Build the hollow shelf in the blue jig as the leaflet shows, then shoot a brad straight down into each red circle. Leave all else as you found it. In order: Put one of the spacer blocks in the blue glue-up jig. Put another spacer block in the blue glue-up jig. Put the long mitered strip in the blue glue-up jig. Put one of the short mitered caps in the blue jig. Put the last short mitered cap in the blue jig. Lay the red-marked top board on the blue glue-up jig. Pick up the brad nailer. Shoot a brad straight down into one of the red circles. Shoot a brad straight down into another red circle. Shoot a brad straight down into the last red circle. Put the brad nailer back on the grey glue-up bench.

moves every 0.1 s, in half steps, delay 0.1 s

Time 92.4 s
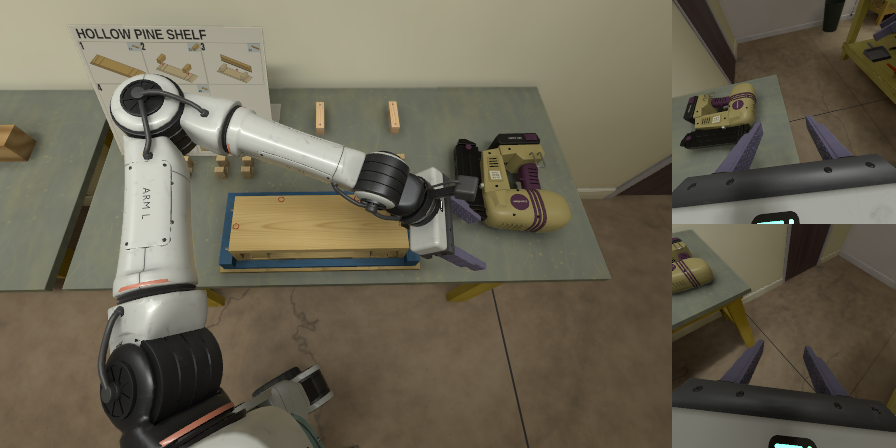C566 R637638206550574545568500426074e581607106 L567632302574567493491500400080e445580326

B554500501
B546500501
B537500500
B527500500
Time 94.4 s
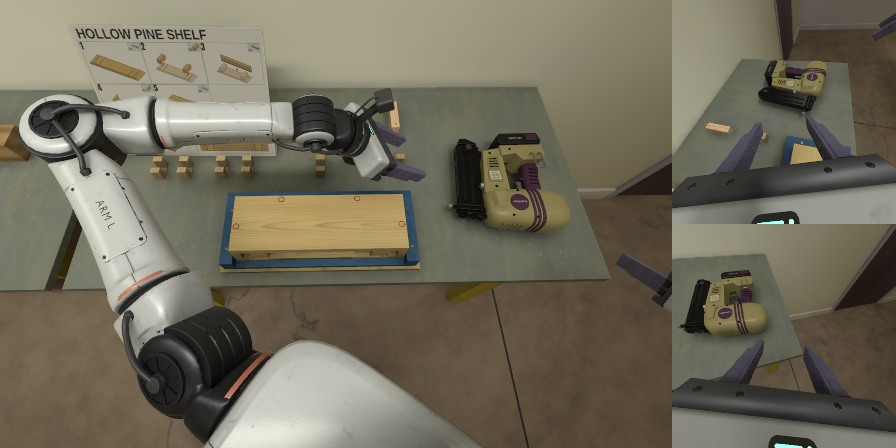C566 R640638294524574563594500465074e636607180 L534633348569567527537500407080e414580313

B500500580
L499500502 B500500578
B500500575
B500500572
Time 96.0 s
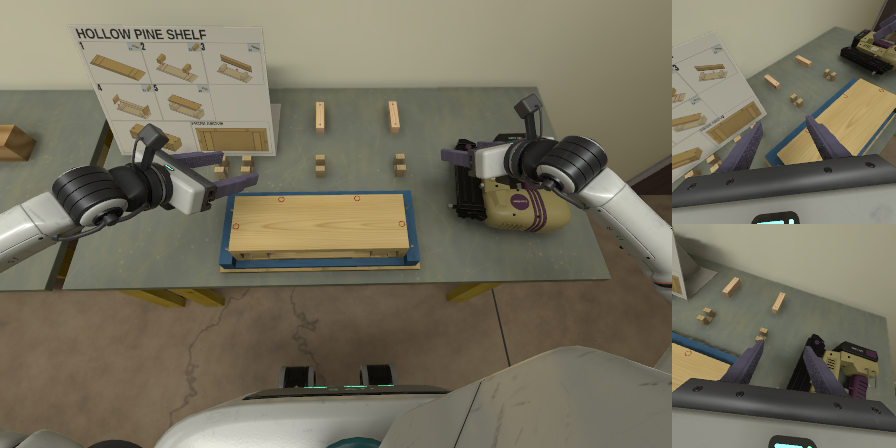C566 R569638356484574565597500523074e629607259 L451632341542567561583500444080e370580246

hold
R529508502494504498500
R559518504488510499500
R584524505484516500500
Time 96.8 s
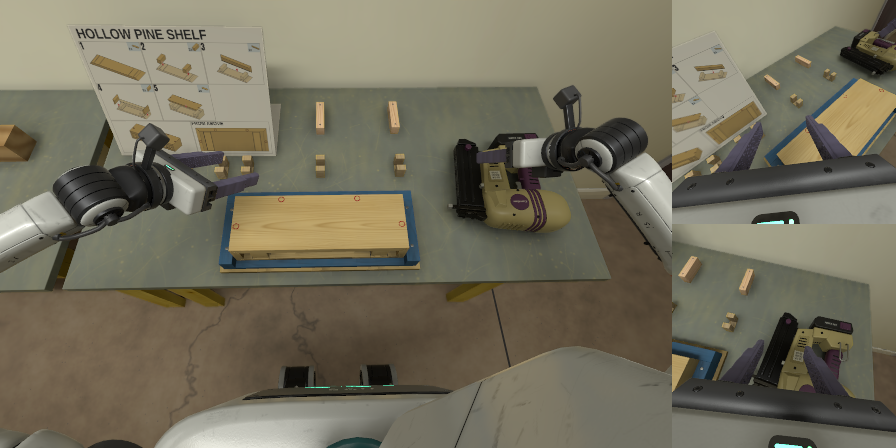C566 R595646358494585553600501508074e631606256 L451632341542567561583500444080e371580246

R607532505480520497500
R605534504480518497500
R600534505480518497500
R580534504484514498500
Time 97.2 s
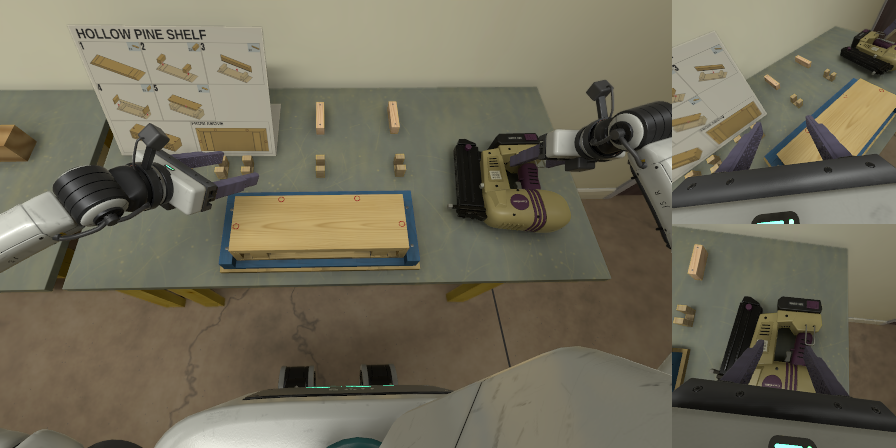C566 R618653359503592539600500494074e630606259 L451632341542567561583500444080e370580246

R556532501490510497500
R531522502496506499500
R512512501
hold
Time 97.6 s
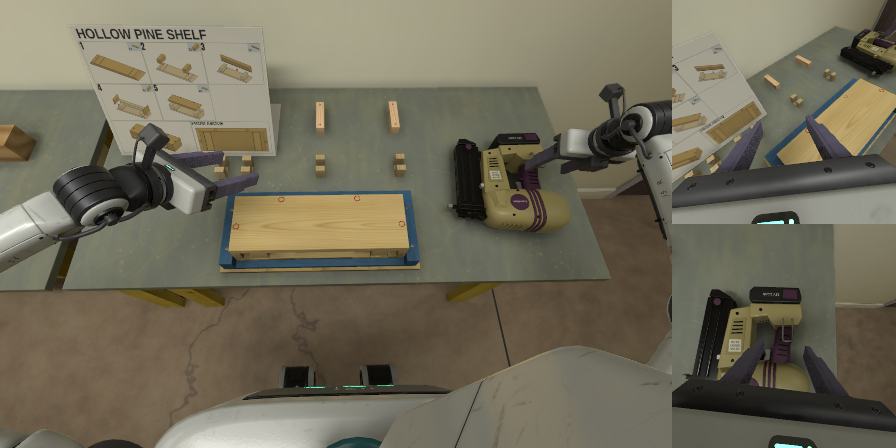C566 R629659359505594532599499488074e627606263 L451632341542567561583500444080e371580246

hold
hold
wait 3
R501500498
hold
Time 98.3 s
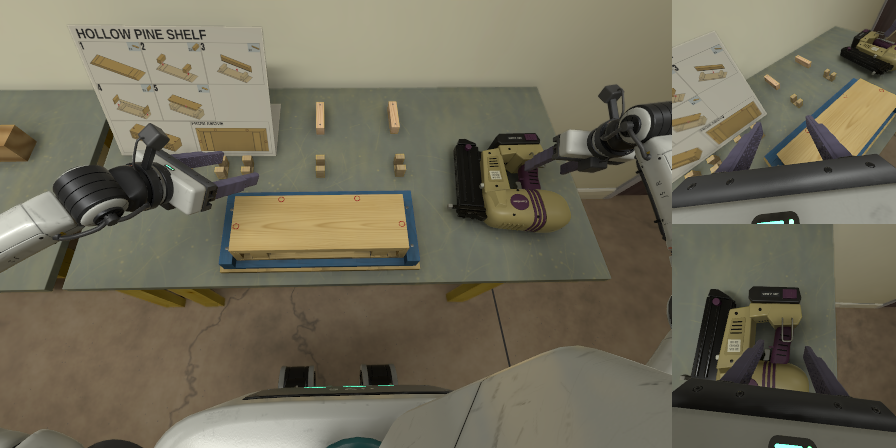C566 R628659359505594533599498488074e627606263 L451632341542567561583500444080e371580246

hold
hold
R500520508
R501538517499500498500
R503552519
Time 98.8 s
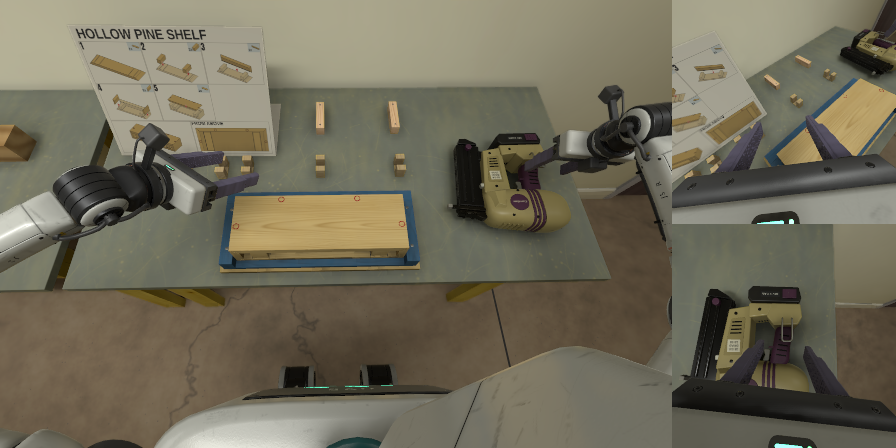C566 R629661359505594533599499488074e627607263 L451632341542567561583500444080e371580246

R503554519
R503554519
R503552518
R504544516502500501500
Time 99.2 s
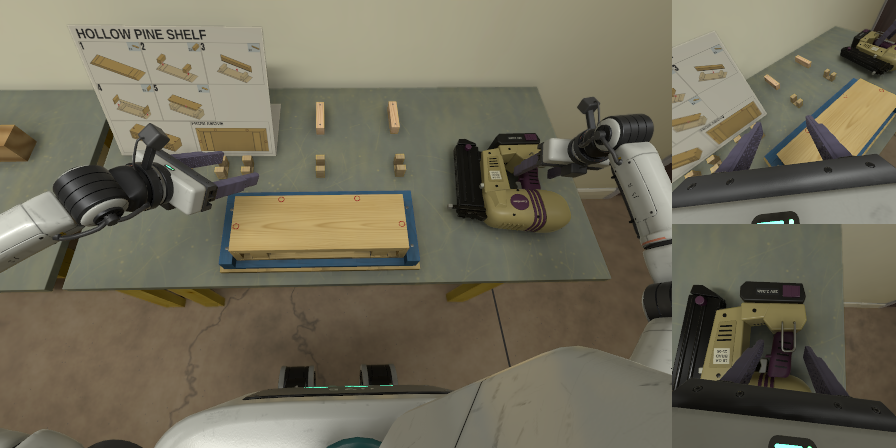C566 R629672364506595532599498488074e623611267 L451632341542567561583500444080e371580246

R503534513
R502526509
R500520506
R501510502
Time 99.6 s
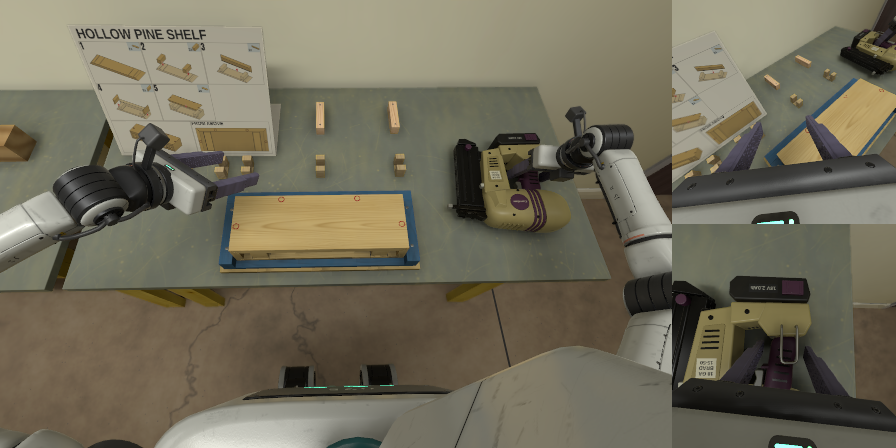C566 R630681367506594533599498488074e620614270 L451632341542567561583500444080e371580246

hold
R499500502
R499500502500500500460
R500500500500500500460
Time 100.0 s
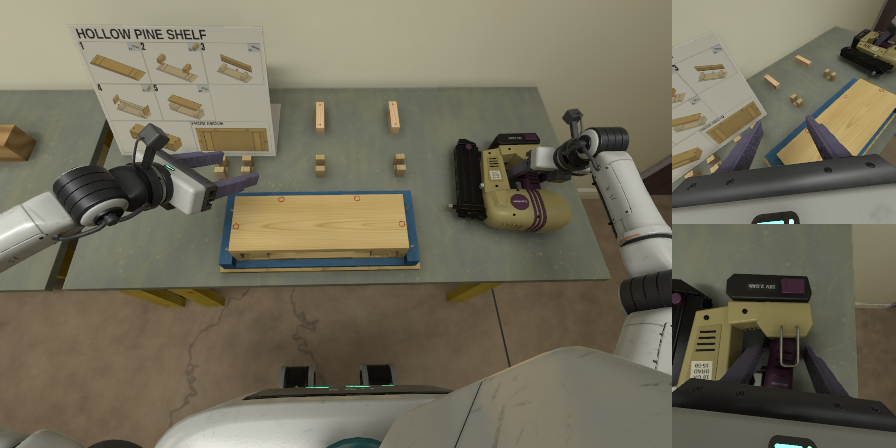C566 R630682367506594533599498488074e619614270 L451632341542567561583500444080e371580246

R500498500500500500460
hold
R500500500500500500460
R502500501500500500490
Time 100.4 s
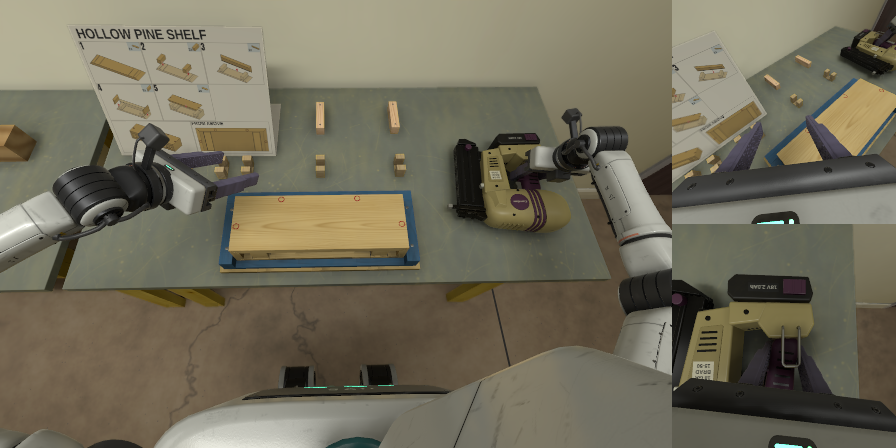C566 R629682367506594532599498488044e619614270 L451633341542567561583500444080e370580246

R502500501500500500490
R502500501500498500490
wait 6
R499490502504496495500 L502498501497500497500
R497482503507494490500 L504494499493500494500
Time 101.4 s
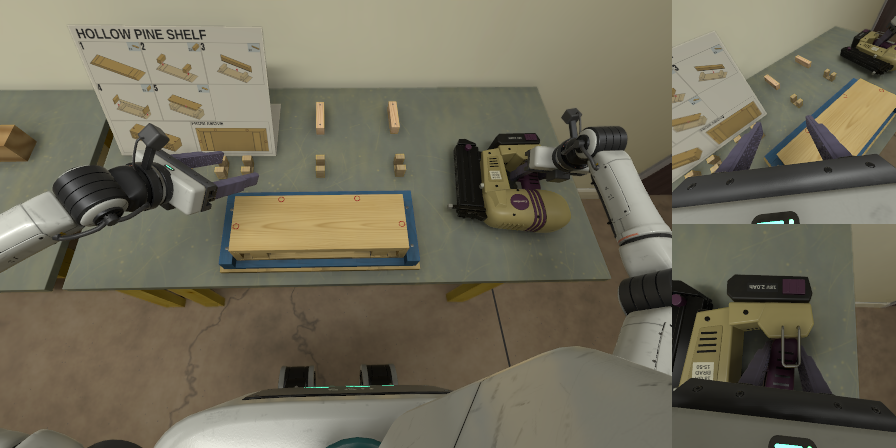C566 R629682367507594532599497487044e619614270 L451632341542567561583499444080e371580246

R495472505511492484500 L505490497490500491500
R492466506514488485500 L505488495489500489500
R484456514515482483500 L505486495487502486500
R473450522516474480500 L506484493485502486500
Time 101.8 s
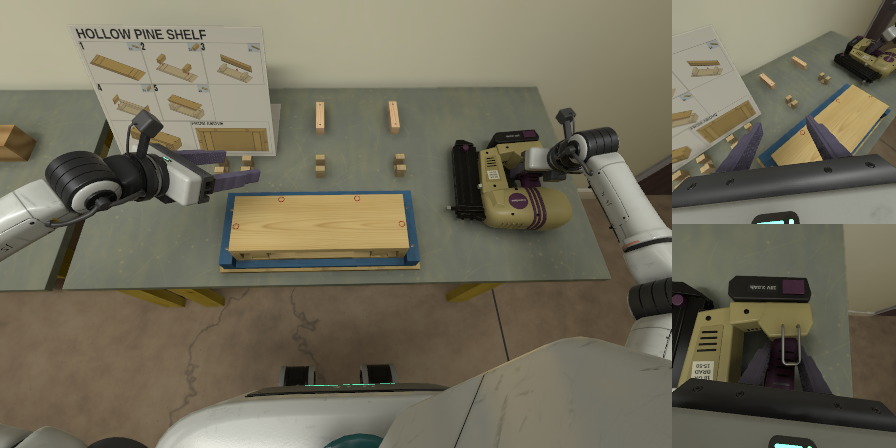C566 R628679368514591538599489490044e622614267 L452631341547568556582489444080e371580247

R465448528518468480500 L506484493483500485500
R461450529519466485500 L508484494483500485500
R461450529521468485500 L508484494485502486500
R458444524520468487500 L508484494485502486500
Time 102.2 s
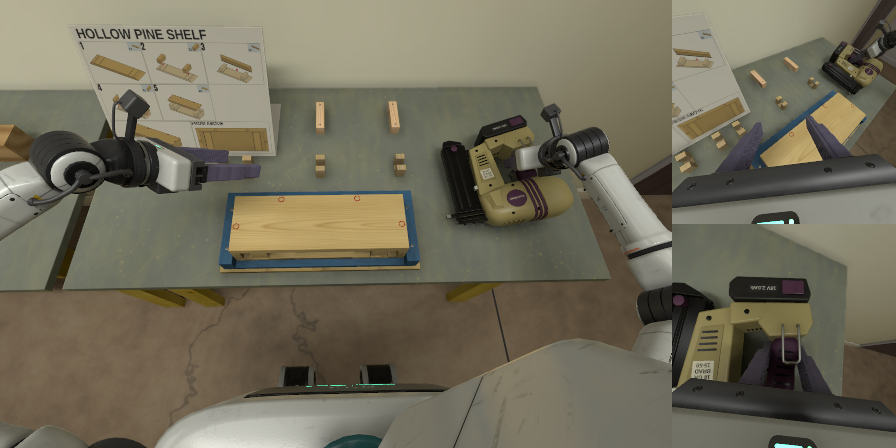C566 R621672374515585551597478509044e624613265 L454627340555569547580473446080e371579248

R453442520522466489500 L506486493485500486500
R449442519522466494500 L506484493485500486500
R448442515523468498500 L506482493485502486500
R445440512523470500500e516488480 L507482496485502486500
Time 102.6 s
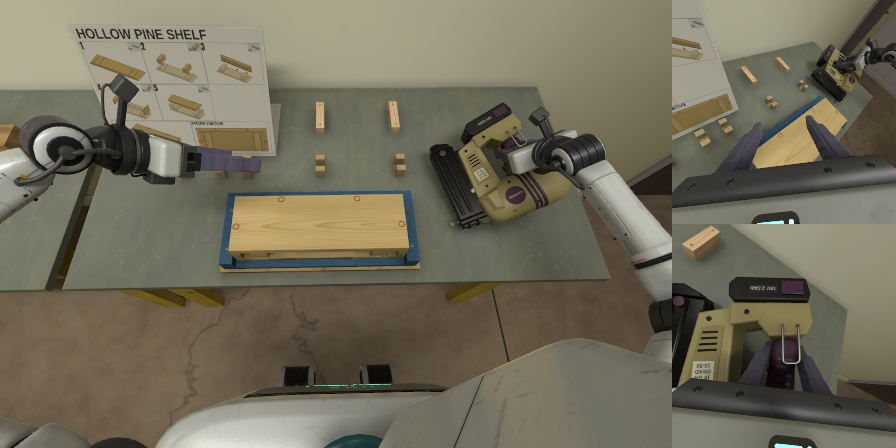C566 R612664378507575566590468528044e626613262 L456624340563567539575458449080e372580250

R446440508522470502500e517486478 L508484494483500485500
R448440502524470503500e517488476 L506482493483500485500
R454440495524472505500e515494475 L506482493485500486500
R455442491524472505500e516492473 L506482493485500486500
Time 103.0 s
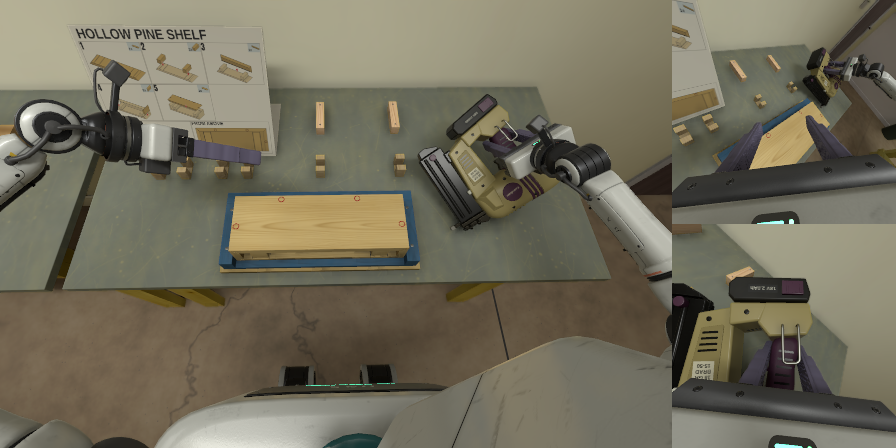C566 R600656380490564576582462543044e629611257 L458620339571564530570444455080e373580253

R456442486526472505500e518484472 L506482493485502486500
R458440480526474503500 L506484493485502486500
R460440472526474503500 L506482493485500486500
R463444469528474504500 L508480494485500486500
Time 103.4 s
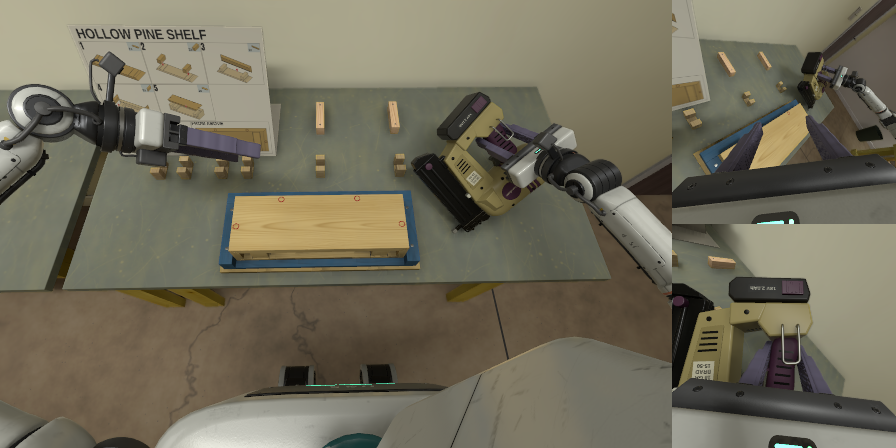C566 R591648376472549583573455552044e633609250 L460617338578559522563432462080e375580255

R468450466526476505500 L508482494485500486500
R474456468522478504500 L505484495485500486500
R484470477514484502500e503512480 L502488494491502489500
Re500510492
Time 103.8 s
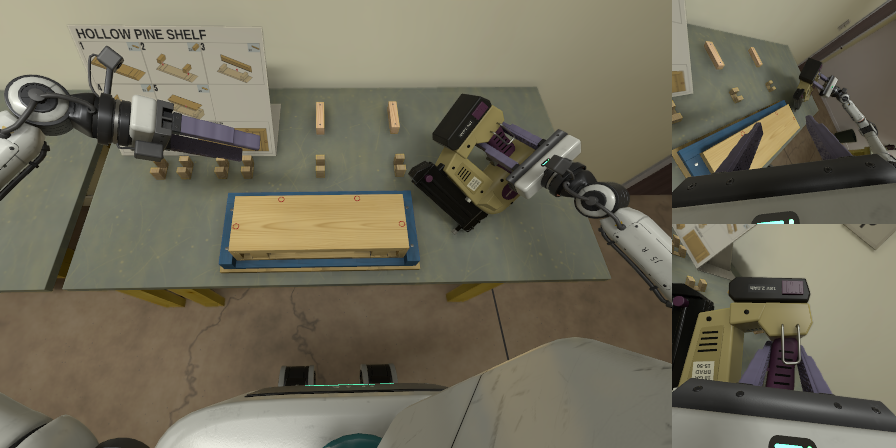C566 R584639371455532584565448555044e636608243 L461613338584553516555422470080e376581257

L499498498
hold
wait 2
L499498496
L498498493
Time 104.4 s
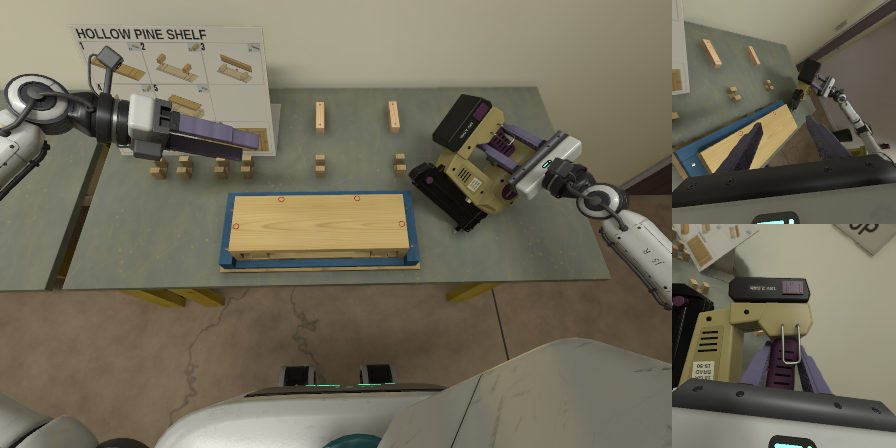C566 R584639370455531583566448555044e636610242 L461613338584552515554421470080e376581258

hold
hold
hold
R487476480511488499500 L503490497495500495500
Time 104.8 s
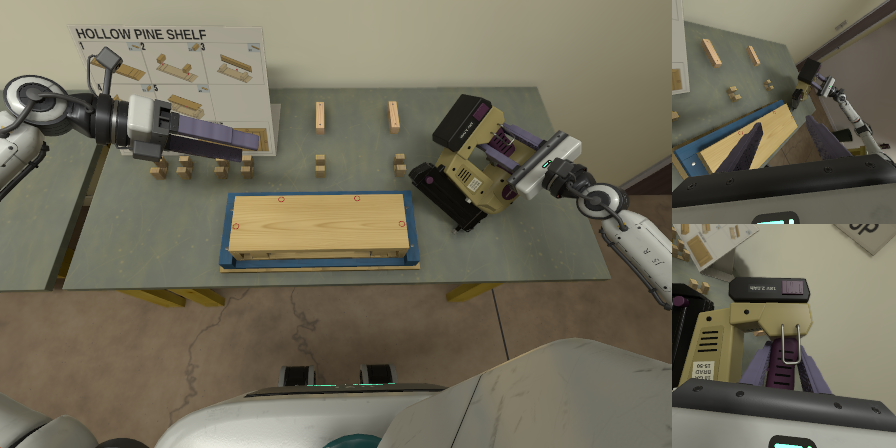C566 R584639370455531583566448555044e636610242 L461613337584552515554421470080e376582258

R477462464522478502500e495544472 L505482495489500489500
R472456453527476499500e494552463 L506480493485500486500
R475454449530480498500e494542461 L506482493483500485500
R472454442533480495500e493538459 L508480494483502485500
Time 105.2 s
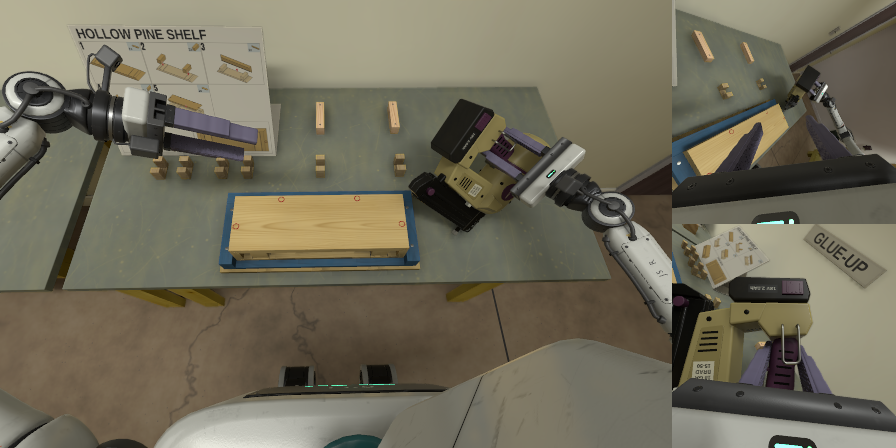C566 R580633363443517580559441555044e635618237 L462610337588546511547415477080e376582259

R475458439533480495500e489544457 L507478496485502486500
R480462436533482495500e483548458 L507480496485500486500
R483462435533482495500e480546461 L507482496483500485500
R479444442529480494500e491520479 L507480496483502485500
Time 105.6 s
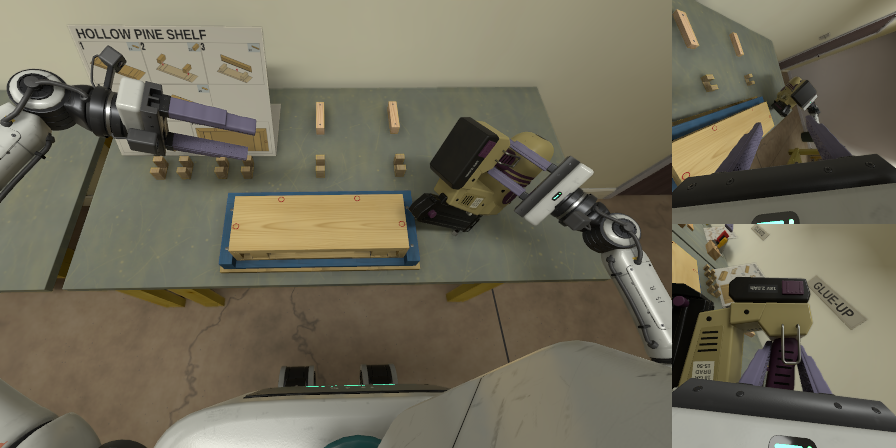C566 R574626350431500573550427547044e632629227 L464606336593537505537408488080e378583261

R474420453521476491500 L505480497485500486500
R463392463517474492500 L505480495485500486500
R452364470516476494500 L504478493485500486500
R437374472516478496500 L505480495485502486500
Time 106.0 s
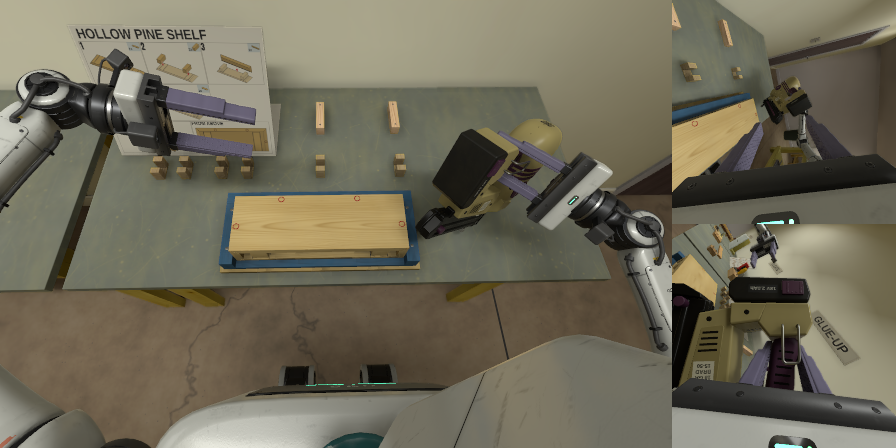C566 R568613340419495558537418544044e631630226 L466602336596527500527404499080e379585263

R427398473516478496500 L509480496485502486500e507500510
R411430475514476496500 L518482495483500485500
R402446479516478496500 L527482493483500485500
R395462481516480496500 L539484494487500486500
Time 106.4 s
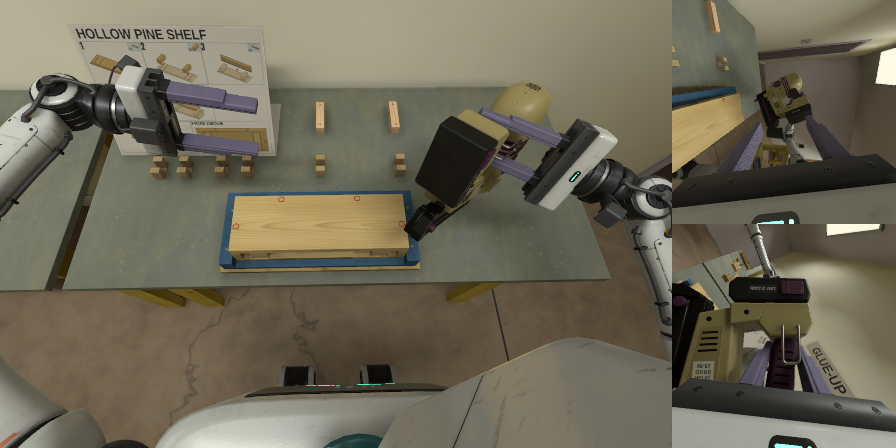C566 R550596335409493541525412540044e632625237 L469598336599516497516402511080e380585265

R394470485513480497500 L552486494489500489500
R394476485513480499500 L558492493492500492500
R393478482515480500500e456516567 L558496493495500495500
R393482481515480498500e451514565 L554500494
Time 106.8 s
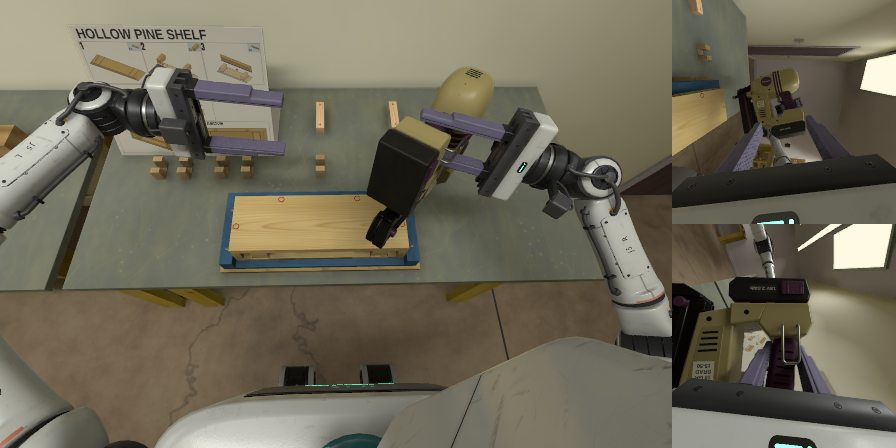C566 R526594332403492525517408535044e624630252 L481596335600508496509402518080e382587268

R397482482515480498500e446512566 L547500495501500498500
R411484485515482500500e448510558 L537500494
R426484490513486499500e454506547 L528500495
R450482492510492501500e469500531 L520498495500500500500
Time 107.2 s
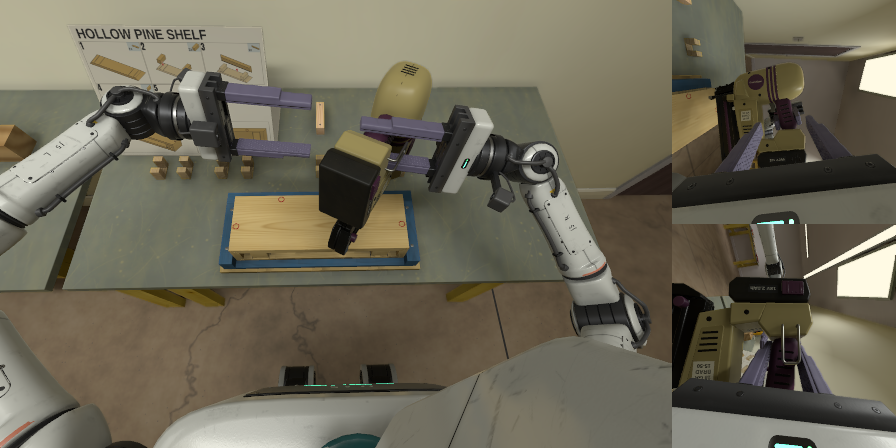C566 R505595328401492508510405528044e612634266 L490596335600507495508402519080e385587272

R472480494e483498518 L514498496
R490480499504500501500e493498509
Re498496506
hold
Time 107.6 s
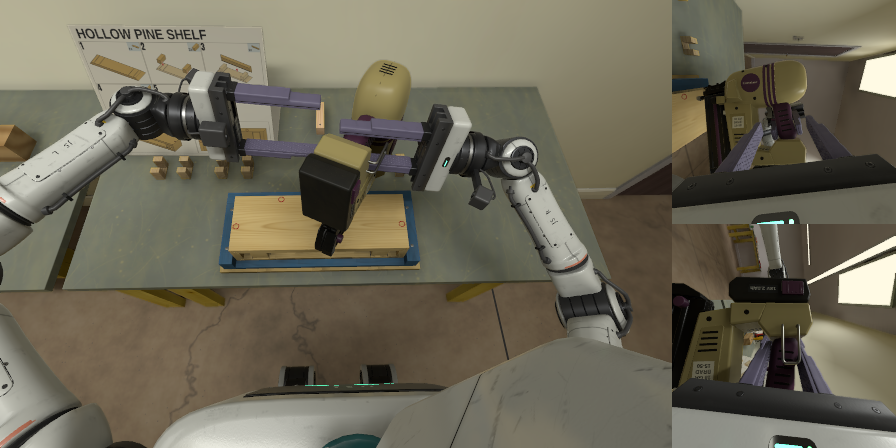C566 R500595327400492505509404527044e607634270 L493596335600507495508402519080e386587273

hold
R499482498506500502500
hold
R501488498 L507504496
R503496497503496503500 L522512494
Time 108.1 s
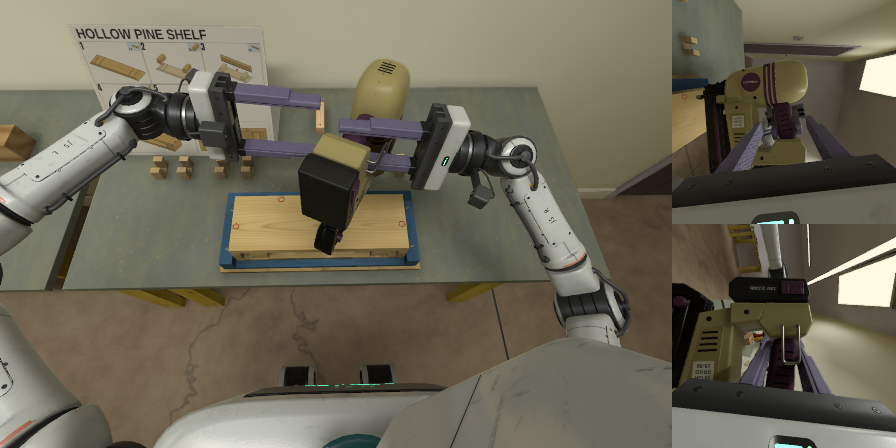C566 R500595327400492504509404526044e607635270 L493596335600507495508402519080e386587273

R505504497503494503500 L535518493
R505504497503494505500 L540520497
R501498496503496503500 L540518497
L540512492
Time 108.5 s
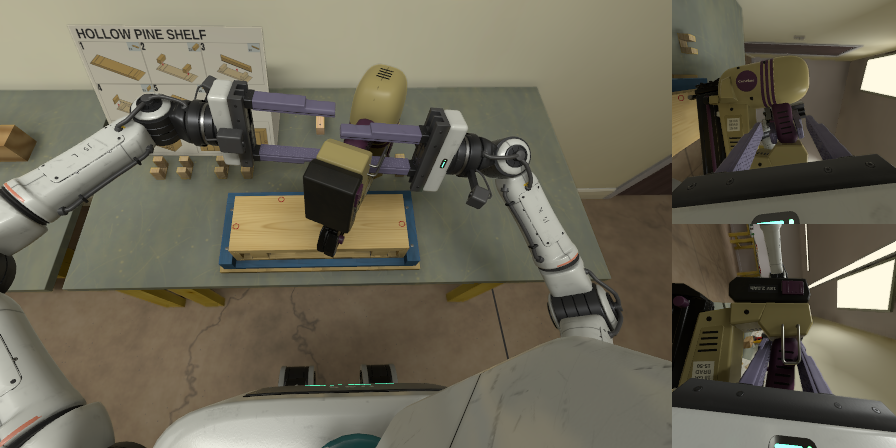C566 R500598327401490501510404526044e605637270 L499600334600507495508402519080e389589276

L537504494e515496513
L537502494
L535500495
L535500495
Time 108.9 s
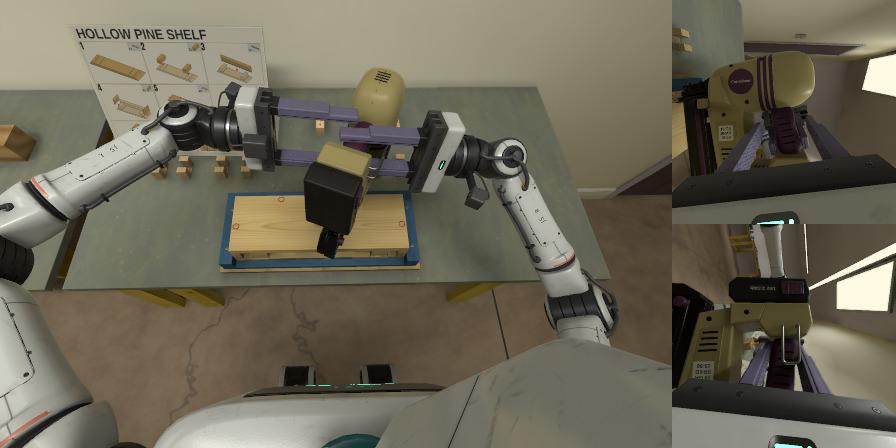C566 R500599327401490500510404527044e604638270 L508602334600507495508402519080e393589279

L528498495
L520500495
L515500492
hold
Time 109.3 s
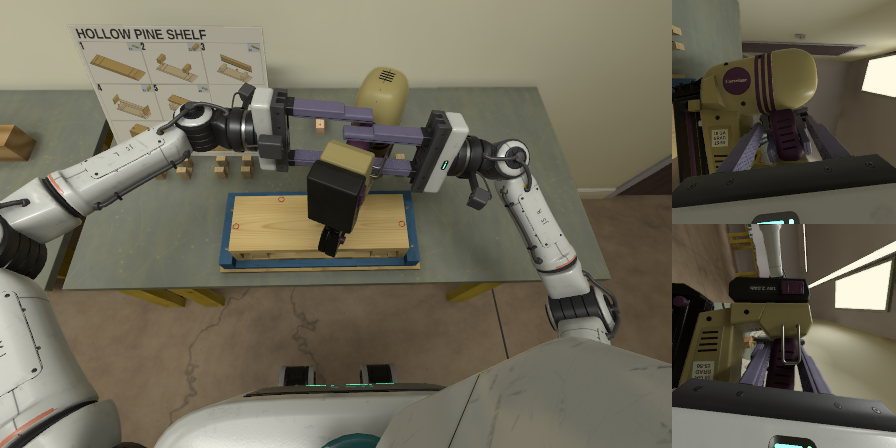C566 R501599328401489501511404526044e605638269 L513602334600506496507402519080e395590281

L510500493
hold
hold
R486494490504496499500 L513510491501502504497
R485502487504494499500 L515520490
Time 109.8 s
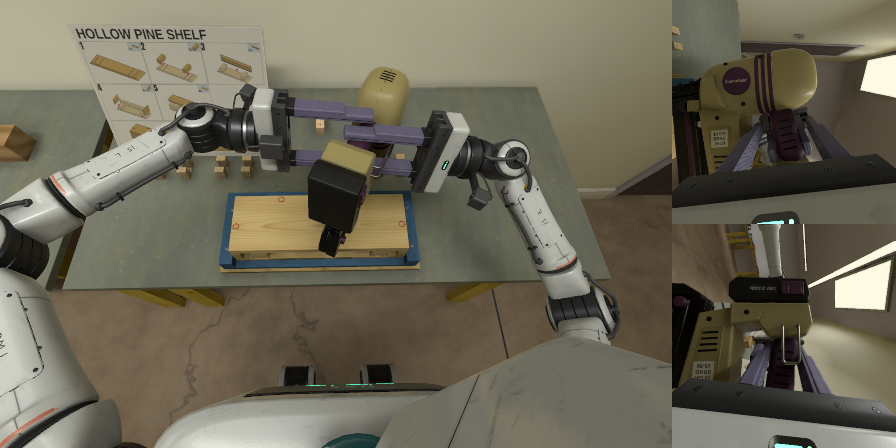C566 R501599328401489501511404526044e605638269 L513602334600506496506402519080e395590281

R485504487 L515524490
R483502485503494497500 L514518487503500503500
R476510466512494493500e504496499 L505518468512500501500
R466524449520496487500 L496524447523502498500
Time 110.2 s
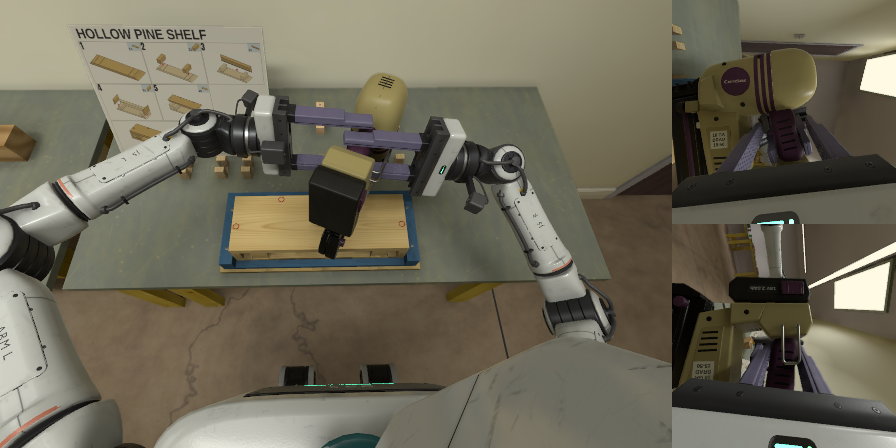C566 R501602327401488500512404526044e604640268 L513605334600505496505402518079e395593281

R462534442525496486500 L492526440528502495500
R466538445523494486500 L494528440528502495500
R473532461513494489500 L500524456519502497500
R480522482507496491500 L508516473512502501500
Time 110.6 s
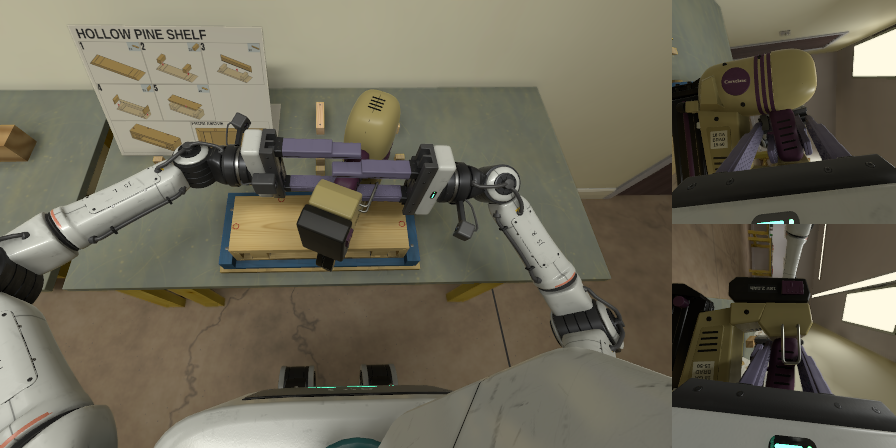C566 R497608316400496499504400508044e608641263 L509609323600498497498400500079e387601274

R487512496
hold
hold
L516508494500500506467
